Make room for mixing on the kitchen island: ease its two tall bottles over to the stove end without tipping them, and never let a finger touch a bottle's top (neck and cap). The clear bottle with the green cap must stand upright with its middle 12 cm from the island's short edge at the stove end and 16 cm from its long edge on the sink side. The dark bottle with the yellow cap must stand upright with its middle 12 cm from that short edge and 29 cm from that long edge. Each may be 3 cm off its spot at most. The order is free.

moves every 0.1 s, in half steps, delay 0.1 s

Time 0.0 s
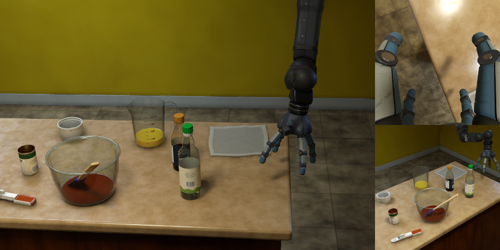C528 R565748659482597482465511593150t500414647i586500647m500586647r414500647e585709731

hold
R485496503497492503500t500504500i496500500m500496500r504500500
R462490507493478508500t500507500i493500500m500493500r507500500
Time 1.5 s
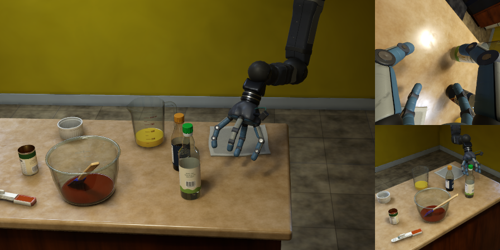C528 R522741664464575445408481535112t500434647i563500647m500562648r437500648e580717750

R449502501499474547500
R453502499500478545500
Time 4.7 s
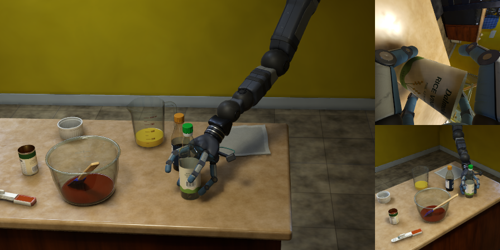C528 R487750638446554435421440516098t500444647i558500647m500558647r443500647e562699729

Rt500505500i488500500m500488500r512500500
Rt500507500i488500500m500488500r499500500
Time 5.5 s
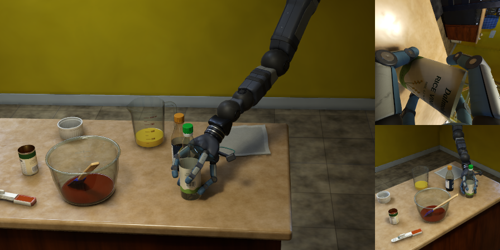C528 R487750638446554435421440516070t500445647i533499647m500532647r448500647e562699729

Rt500519497i479501490m501481490r526500494
Rt500518497i480501492m501481492r525499494
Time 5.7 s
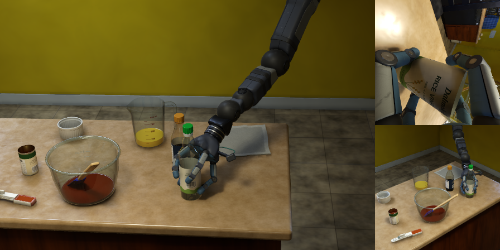C528 R487750638446554435421440515065t500448646i531499645m499529645r451501646e562699729

Rt500517497i487500495m501485494r524496494
R500494500r522494495
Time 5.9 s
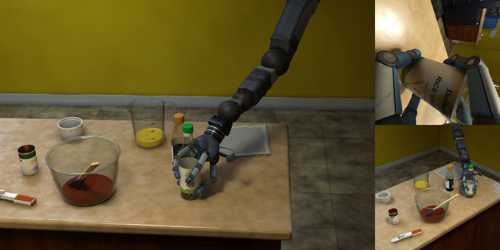C528 R487750638446554435421441516059t500450646i525499643m499525643r455504646e562699729

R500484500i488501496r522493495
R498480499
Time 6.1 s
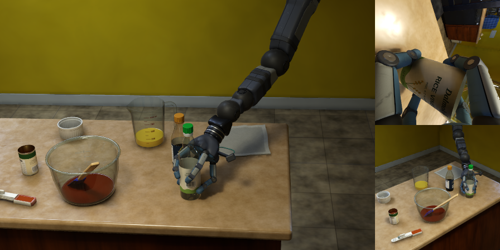C528 R487750638446554435421441515059t500450646i525499643m499525644r455504646e562699729

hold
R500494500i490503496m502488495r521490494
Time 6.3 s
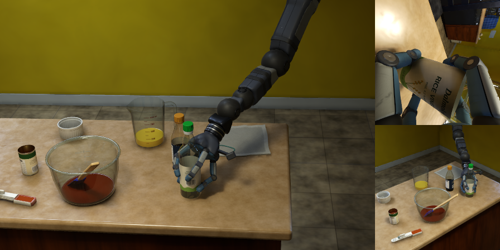C528 R487748638446554435421440516057t500451646i524498643m499524643r455505646e562700729

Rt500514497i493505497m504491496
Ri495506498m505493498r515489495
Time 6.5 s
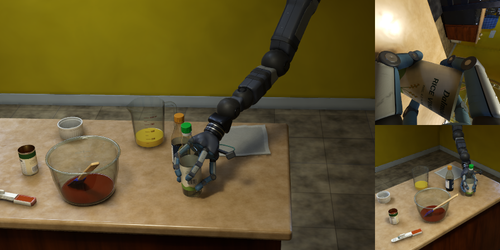C528 R487748638446554435421440516049t500455646i520497642m496520642r461505645e562700730

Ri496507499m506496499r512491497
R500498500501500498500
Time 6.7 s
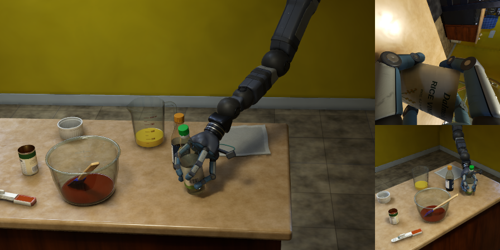C528 R487748638446554435421440516043t500459645i519497641m496518640r465502644e562700730

R508500499m507495499
R521498497500498500500
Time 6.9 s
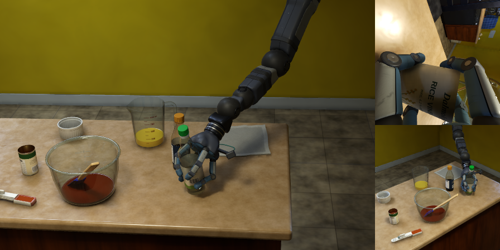C528 R487748638446554435421441515043t500459645i519498641m496519641r465502644e562700730

R539500497500496500500i496506499m508496499
R554498496500494500500
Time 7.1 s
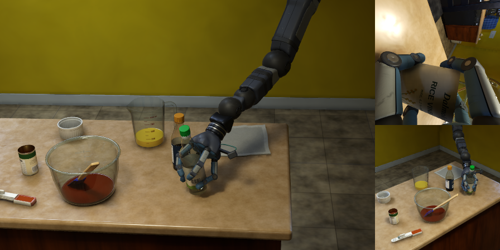C528 R490748638447554435421441515044t500459645i519498641m497519641r465502644e564701730

R568498495501492498500
R578498496501492498500i496507499m508496499r510491496
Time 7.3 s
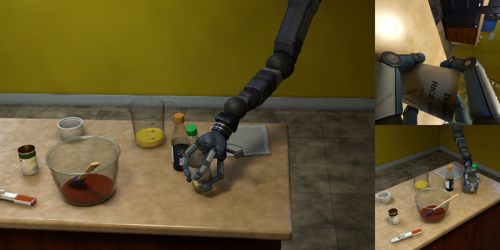C528 R495748638448554434421441513044t500459645i519498641m497519641r465502644e567704732

R583498493500492500500
R585500494500492500500i496508499m509496499r510490496
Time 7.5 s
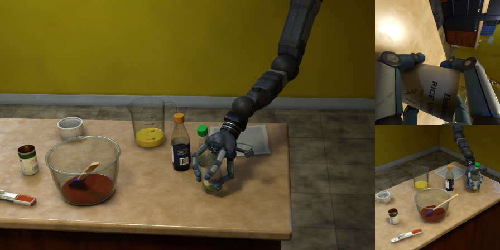C528 R503748637450555432420441511044t500459645i519498641m497520641r465502644e572708735

R576498494500492500500
R568500495500492500500
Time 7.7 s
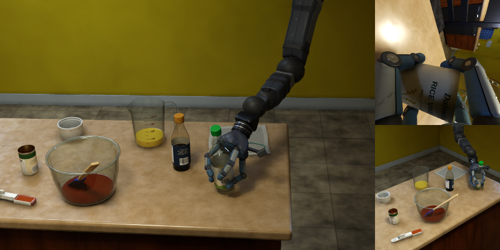C528 R512748636452554431420441509044t500459645i519499642m498520642r465502644e577710737

R561500494500494500500
R554500496501494498500t500508498i496507499m510496499
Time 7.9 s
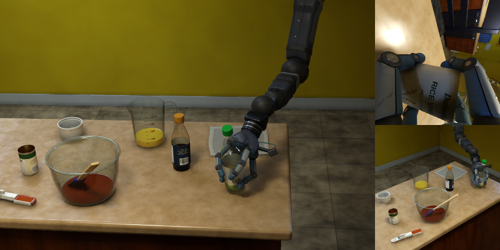C528 R520748636454554429420441506045t500460645i520499642m498520642r465502644e580712739

R545502497
R535504496500496500500
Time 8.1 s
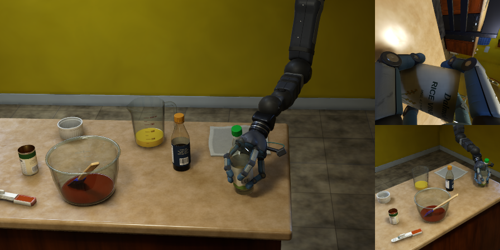C528 R526748635456554429420441505045t500460644i520499642m498521642r465502644e583713740

R527508497
R514510499t500507498i496508498
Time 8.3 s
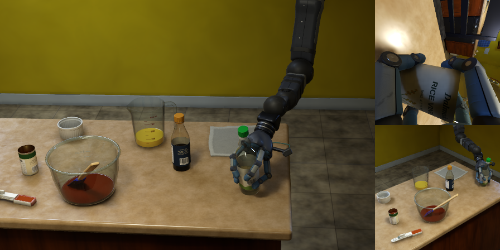C528 R530749635457554428420441504045t500460644i520499642m499521642r465502644e585714741

R507510501
R504510501
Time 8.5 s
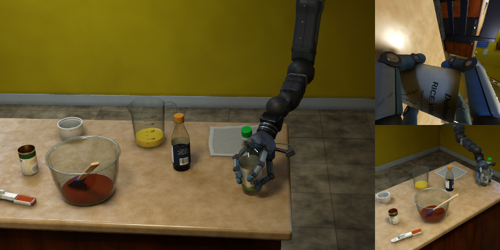C528 R531749635457554428420440504045t500461644i521500642m500522643r465503644e585714741

hold
hold
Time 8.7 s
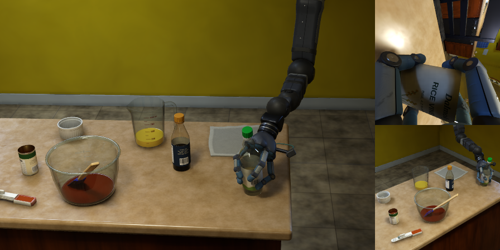C528 R532749635457554428420440504045t500461644i521501642m500523643r466503643e585714741

hold
R499500502496500502500
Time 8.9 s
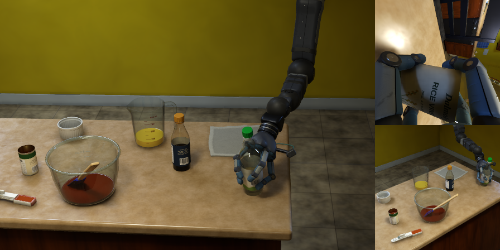C528 R532749634457554428420441503046t500461644i521501642m500523643r466503643e585714741

R498494499490500505500
R498492496485500508500
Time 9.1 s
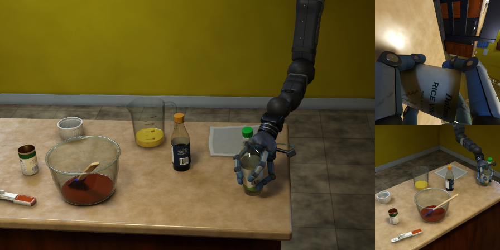C528 R532749634457553427420440504046t500461644i521501642m500523643r466503643e586714742

R498492493481500510500
R497496495481500510500
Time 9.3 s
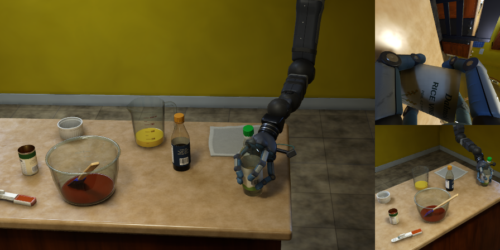C528 R532748634455548425422438507046t500461644i521501642m500523643r466503643e586715743

R495500496482500508500
R497504497486500507500
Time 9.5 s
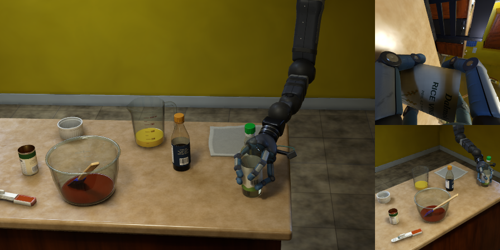C528 R532748633454541421424436512046t500461644i521501642m500523643r466503643e586716744

R498506499490500505500i495507499m508493498r509491497
R501506498495500503500
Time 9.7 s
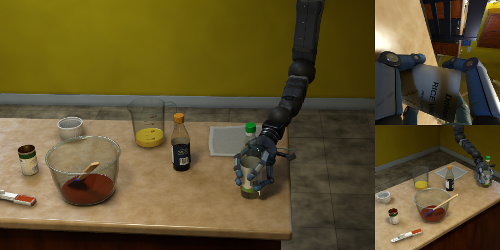C528 R531748633453535419426435515046t500461644i521501642m500523643r466503643e587716744

hold
R500506500
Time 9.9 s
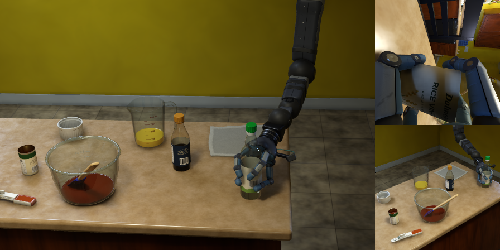C528 R531748633452532418426434517046t500461643i522501642m501523643r466503643e587716745

hold
R502498501
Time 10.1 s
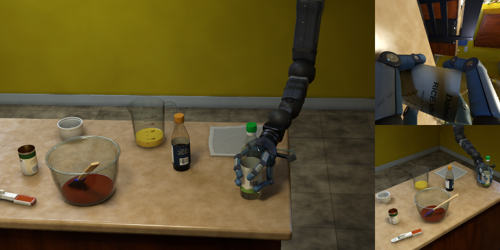C528 R531748632452532418427434517046t500461643i522501643m501523643r466503643e587716744

hold
hold
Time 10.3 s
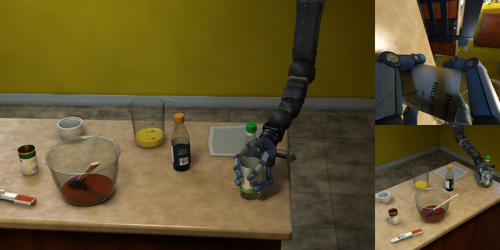C528 R531748633452533418426434517046t500461643i522501643m500523643r466503643e587716744

hold
R498500499t500505499i495506498m506494498r507494498
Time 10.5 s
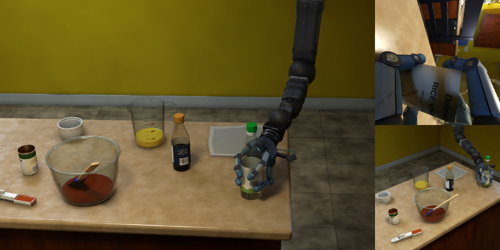C528 R531748633452532418427434517046t500461643i522501643m500523643r466503643e587716744

Rt500502499i498503499m503498499r503497499
Rt500499500i501500500m500501500r500500501
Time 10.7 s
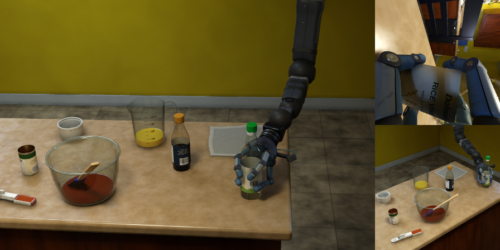C528 R531748633452532418427434517046t500461643i522501643m500523643r466503643e587716744

Rr499500500
Rt500499500i501501500
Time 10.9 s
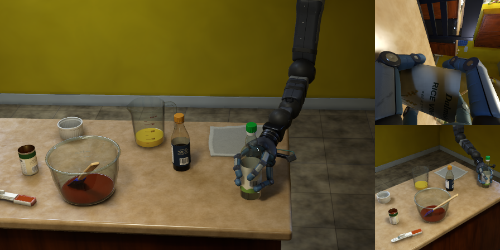C528 R531748632452532418427434517048t500460643i523500642m499524643r465503644e587716744

Rt500499500i501502500m502500500r499499499
Rt500498500i502502500m502502500r498499500
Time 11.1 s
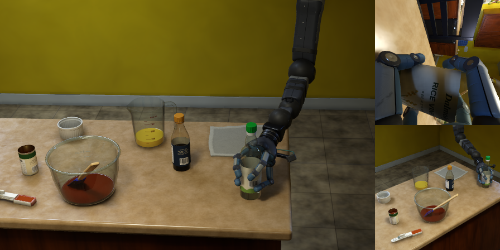C528 R531748632452532418427434517049t500459643i524500643m498525643r464504644e587716744

Rt500493501i509502501m502509501r493498501
Rt500486503i521501503m503521503r486496503
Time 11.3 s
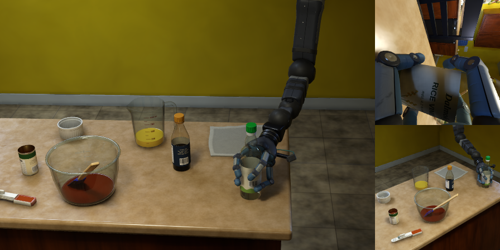C528 R531748632452532418427434517051t500458643i525500643m499526643r463504643e587716744

Rt500483502i532501502m503531502r481496502
Rt500486502i531500502m502535501r484498502
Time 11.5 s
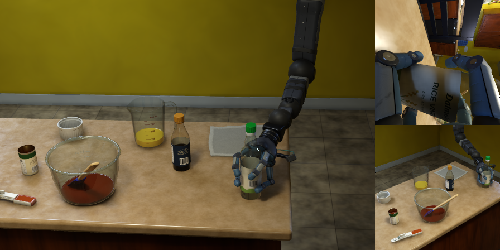C528 R531748633452532418427434517064t500452645i532501644m500533644r458502645e587716744

Rt500488501i520499501m500524500r487499501
Rt500490500i511499500m499512500r489500500
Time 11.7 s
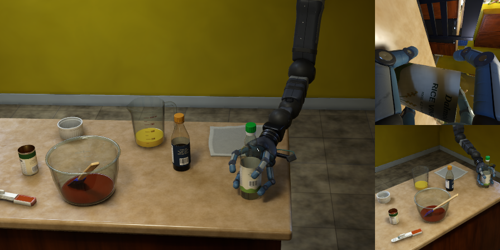C528 R531748632452532418427434517096t500442646i553501646m502554646r446500646e587716744

Rt500489500i508499500m498505500r489500500
Rt500489500i509500500m499505501r489500500
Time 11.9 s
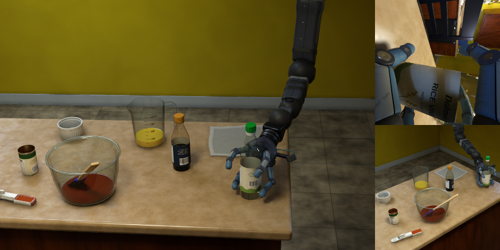C528 R531748632452532418427434517114t500435647i561500646m501565646r440500647e587716744

Rt500493500
Rt500498500r496500500
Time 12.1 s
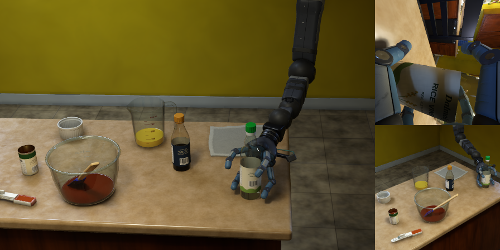C528 R531748632452532418427434517123t500428647i566500646m500567646r433500647e587716744

Rt500501500i502500500m500501500
Rt500502500
R503502505t500502500
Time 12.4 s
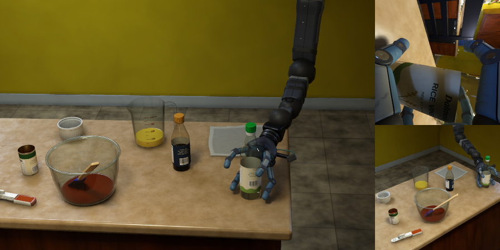C528 R531748632452532418427434517128t500426647i570500646m500570647r430500647e587716744

R506504511t500503500
R508502515
